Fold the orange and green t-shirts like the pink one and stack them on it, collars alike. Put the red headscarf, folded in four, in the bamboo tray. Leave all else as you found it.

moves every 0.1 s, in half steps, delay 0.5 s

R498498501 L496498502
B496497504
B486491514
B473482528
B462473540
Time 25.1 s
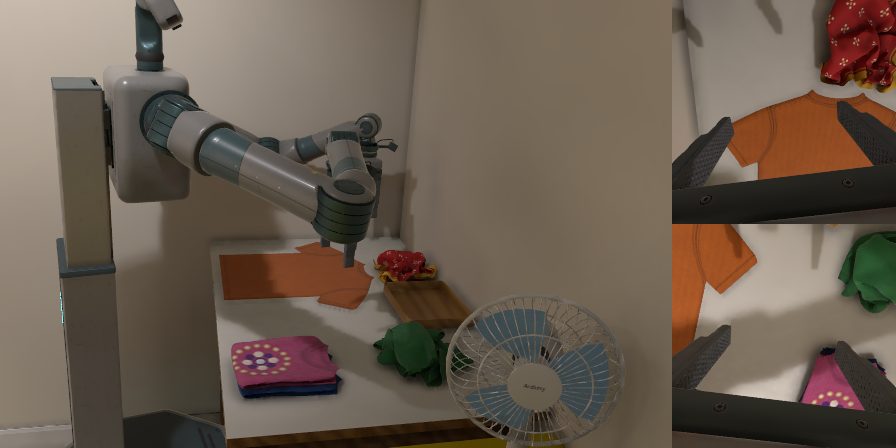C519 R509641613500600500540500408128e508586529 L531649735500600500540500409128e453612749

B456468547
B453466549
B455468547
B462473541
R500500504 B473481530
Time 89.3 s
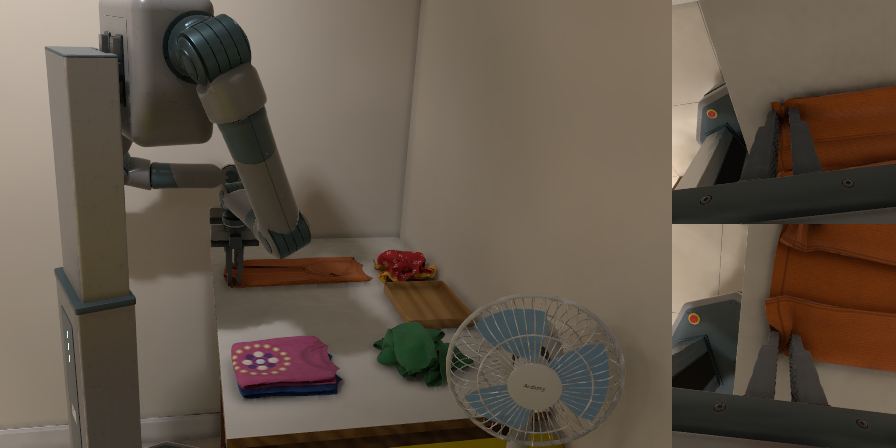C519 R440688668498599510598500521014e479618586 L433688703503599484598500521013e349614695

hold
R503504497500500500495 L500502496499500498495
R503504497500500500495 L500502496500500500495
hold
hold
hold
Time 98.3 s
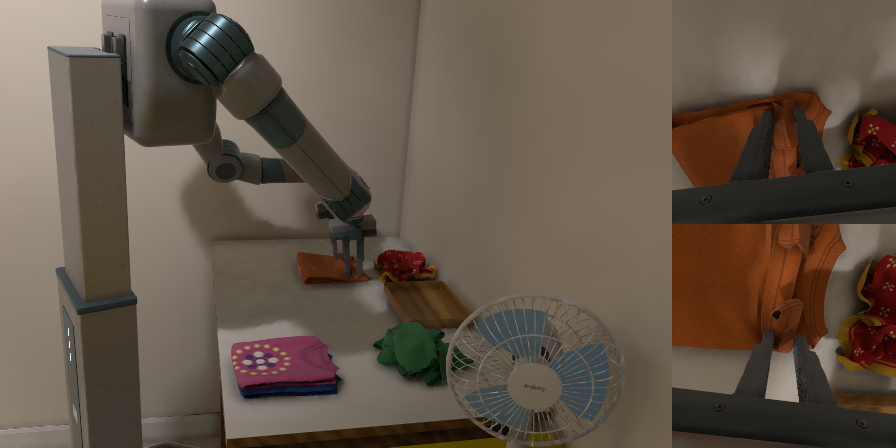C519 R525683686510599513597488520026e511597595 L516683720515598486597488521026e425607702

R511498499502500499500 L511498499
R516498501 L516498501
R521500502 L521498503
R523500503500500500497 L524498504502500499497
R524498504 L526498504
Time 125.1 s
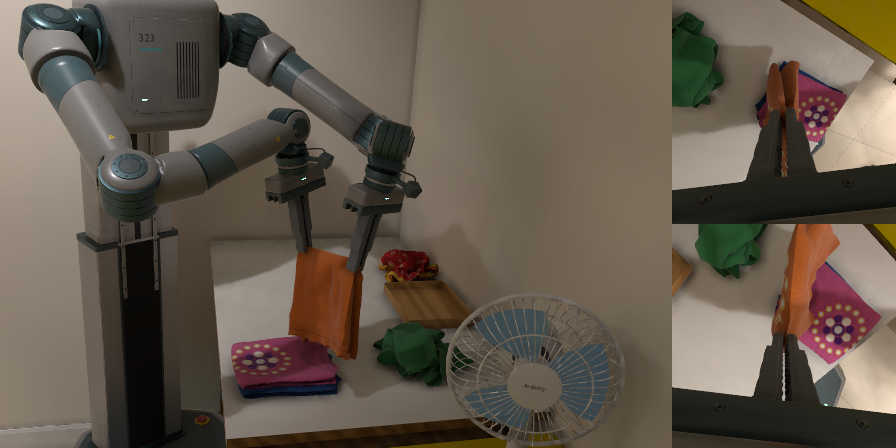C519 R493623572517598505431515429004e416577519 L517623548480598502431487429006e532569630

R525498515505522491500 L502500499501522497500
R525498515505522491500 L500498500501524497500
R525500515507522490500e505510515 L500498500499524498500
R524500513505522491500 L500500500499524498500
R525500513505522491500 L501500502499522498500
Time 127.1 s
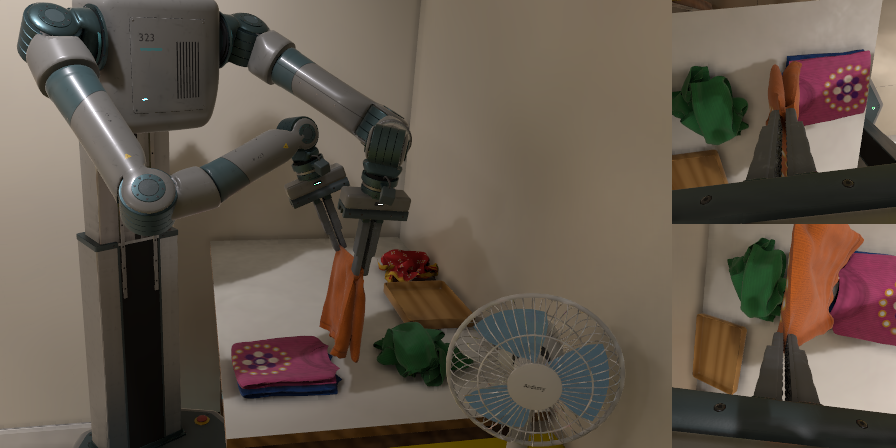C519 R511624582538592503411538474004e420587532 L520624547488599511404491473006e531565625

hold
L496498502
hold
hold
R496498500
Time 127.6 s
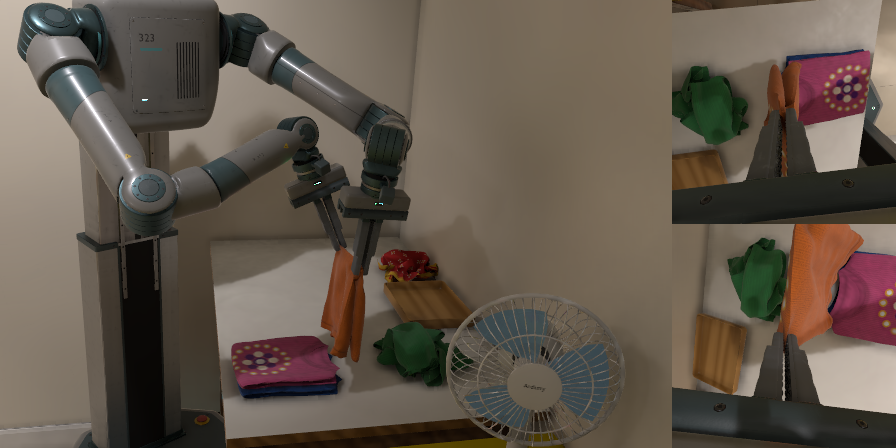C519 R511624582538592503411538474004e420587532 L520624547488599511404491473006e532564625

hold
hold
hold
hold
hold
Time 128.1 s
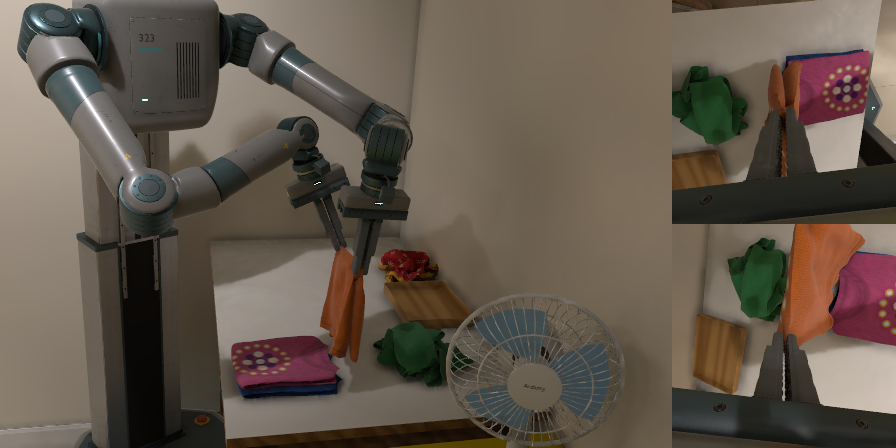C519 R511624582538592503411538474004e420587532 L520624548488599511404491473006e532564625

hold
R496508502 L496508500
R496520500 L496520500
R496528500 L496528500
R496528500 L496528500
R496524500 L496524500
R493522499 L494522501
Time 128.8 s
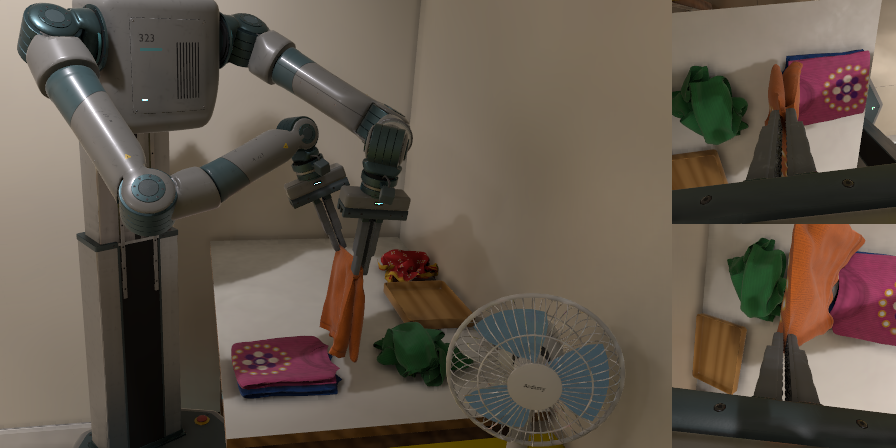C519 R511624582538592503411538474004e420587532 L520624547488599511404491473006e532564625

R490520498 L490518498
R486518498 L485518496
R478516495e483504488 L478514495
R471514494e480504485 L471514494
R468512493e475506485 L468512493
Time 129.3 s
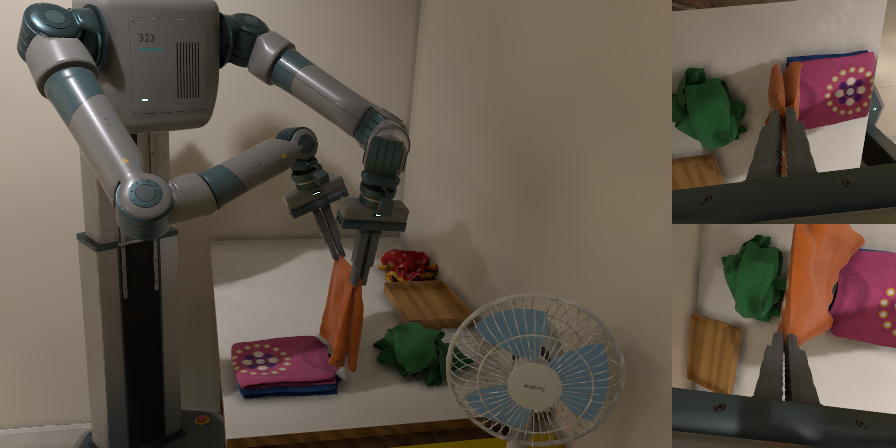C519 R510631581538592503411538474004e417590533 L519631547488599511404491473006e530567625

R465512492 L465512492
R466512493 L466512493
R466514493501500502500 L466514493
R468514493 L466514493
R467514491 L465514492
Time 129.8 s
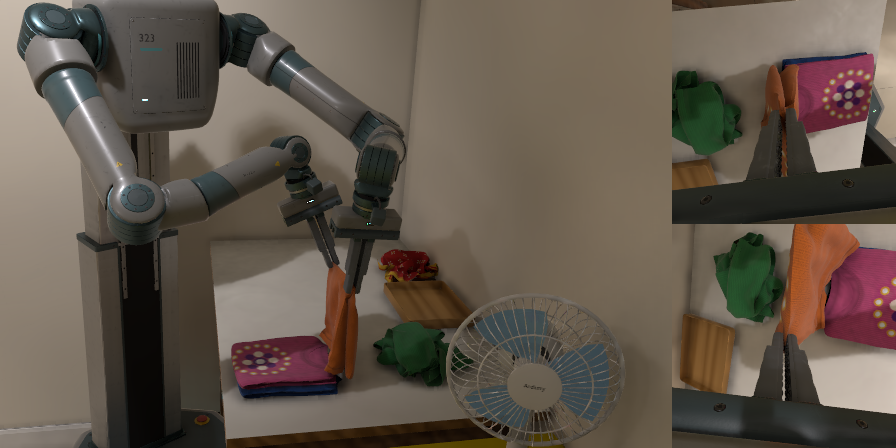C519 R506635580538592503411538474004e413592531 L515634546488599511404491473006e528569624

R465516492 L465514492
R465516492 L465514492
R466516493 L465514492
R466514493 L468514493
R469514494 L469514494
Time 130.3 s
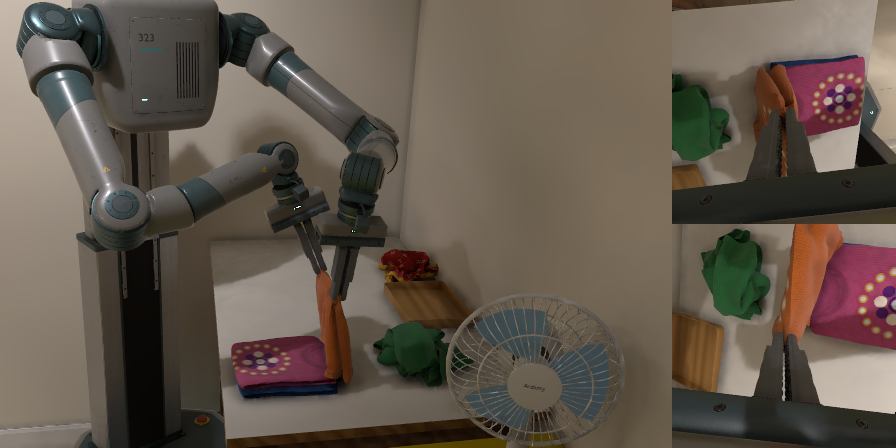C519 R500638579538593503411537474004e408594529 L509638545488599511404491473006e526571622

R471514494 L471514494
R471516494 L471514494
R473514495 L473514495
R473516495e475504487 L473514495
R473516495e475502487 L473516495
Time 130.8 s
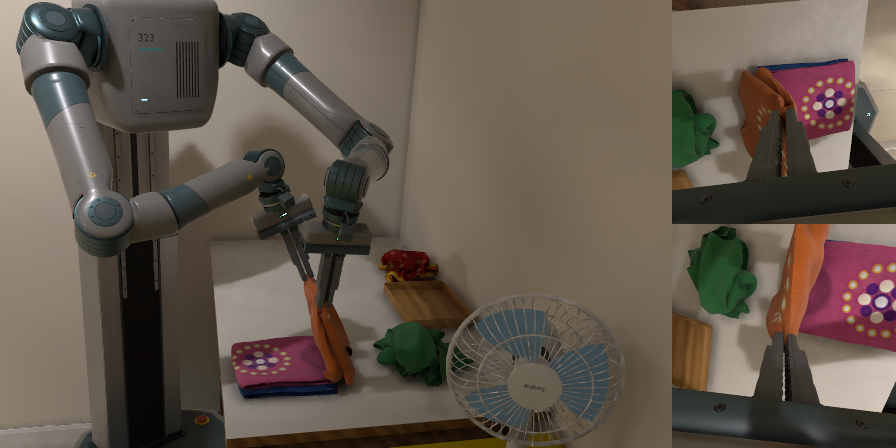C519 R492642577538593503411537474004e400597526 L501642542488599511404491473006e522575619

R473518495 L473516495
R473516495 L474516496
R480512496 L481512498
hold
hold
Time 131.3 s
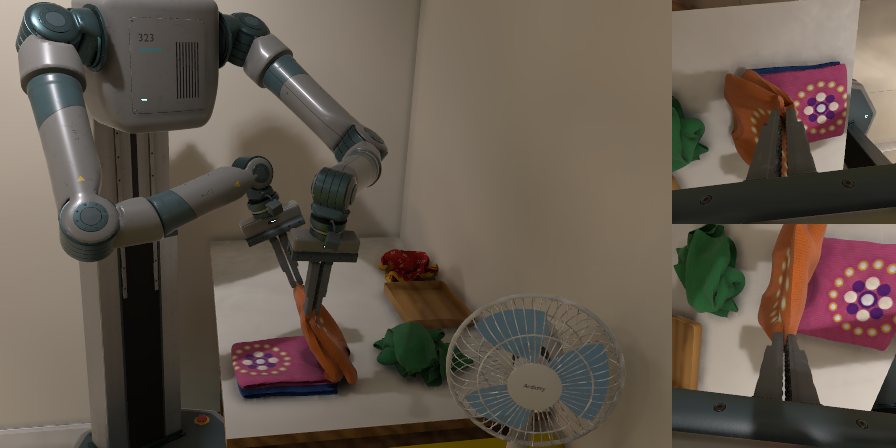C519 R487645575538593503411537474004e394599524 L496645541488599511404491473006e519577617

hold
R499498503
hold
R499498503
L501498502
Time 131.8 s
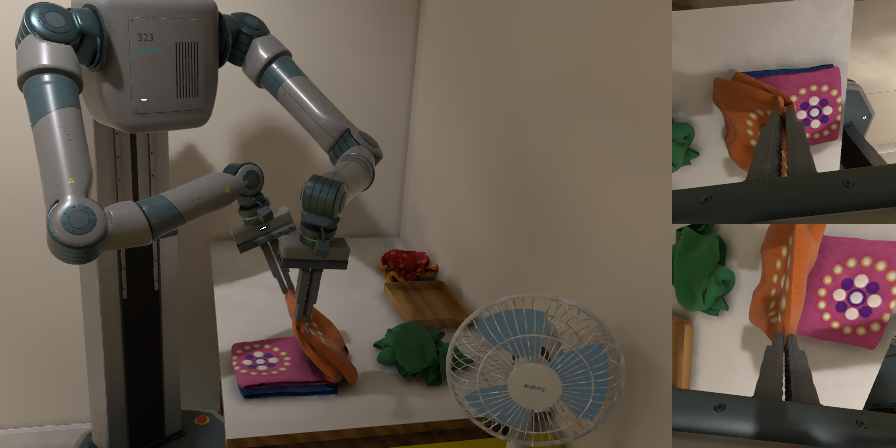C519 R483648574538593503411537474004e390600523 L492648540488599511404492473006e517579616

hold
hold
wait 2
R488500499 L488498499
R479500497 L479498497
R471504494 L469502494
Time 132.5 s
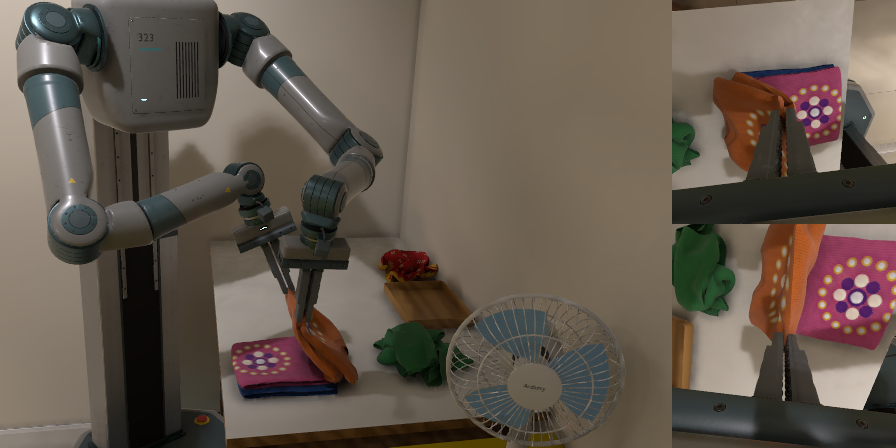C519 R484648574538593503411537474004e390600524 L493648540488599511404491473006e517579616

R469504494 L469504494
R469508494 L469506494
R472508495 L472508495
R472510495 L472510495
R473510495 L473512495
R473514495 L473512495
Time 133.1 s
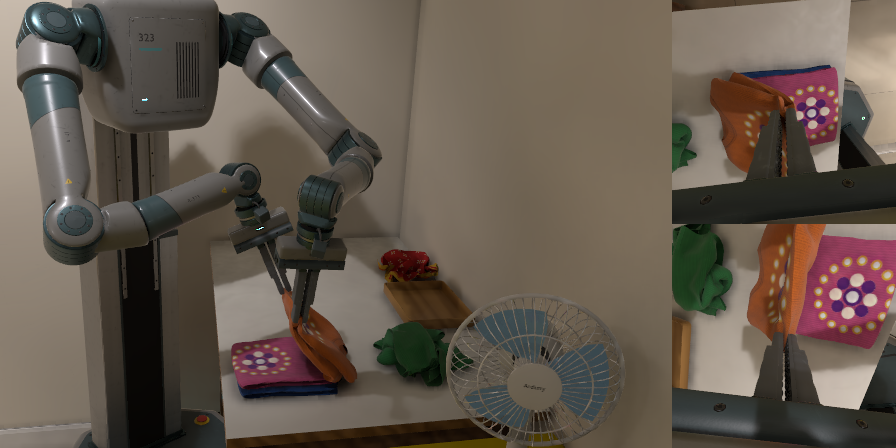C519 R481648573538593503411537474004e388600523 L490648539488599511404491473006e516579615

R473516495e474500490 L473516495
R474522496e472500491 L473520495
R474524496 L473524495
R476528496 L476528496
R476530496 L476530496
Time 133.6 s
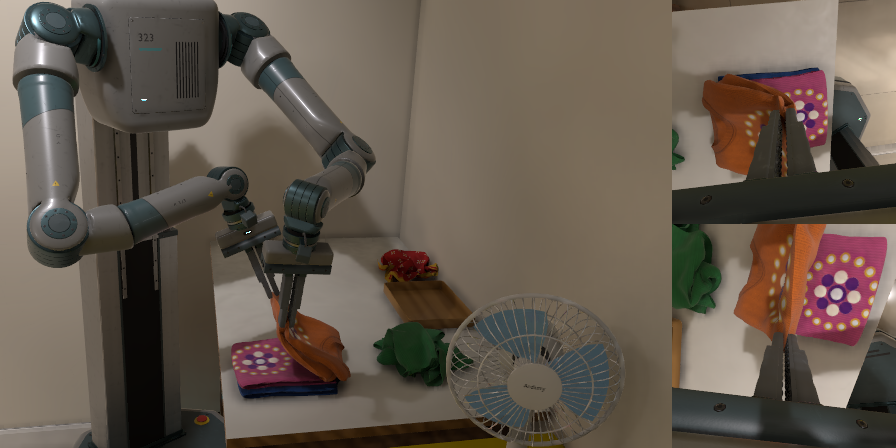C519 R474651572538593503411537474004e380601521 L484651538488599511404492473006e512581612

R476534496 L476532496
R476534496 L476532496
R479534497 L479532497
R479532497 L480530496
R479530497 L481530498e484506490
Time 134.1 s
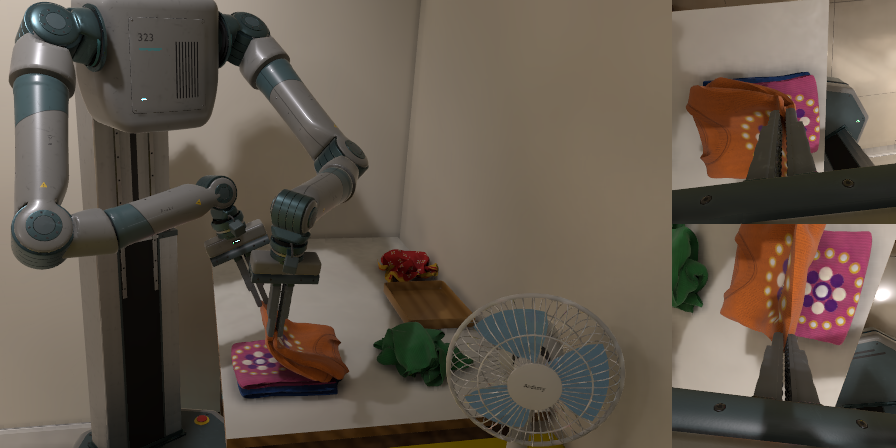C519 R470655570538593503411537474004e375602520 L479655536488599511404492473006e508583611

R480528496 L481528498
R481526498 L481526498
R481528498e481500498 L481526498
R483528497 L481526498
R483526497 L484526499
